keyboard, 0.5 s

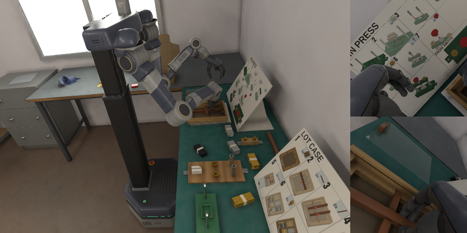R 139 756 1153, 3 100 6, 10 -6 99, 9, tips 14 33 124, 23 57 126, 6 58 125, -11 43 56, -22 42 51. L 186 601 1277, 4 100 -2, -95 4 31, 47, tips 15 -16 124, 24 -78 125, 7 -78 126, -10 -40 66, -22 -39 59. Base. Camera 782, -7 56 82, 99 12 0

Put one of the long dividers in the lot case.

R> f1 s1 x9
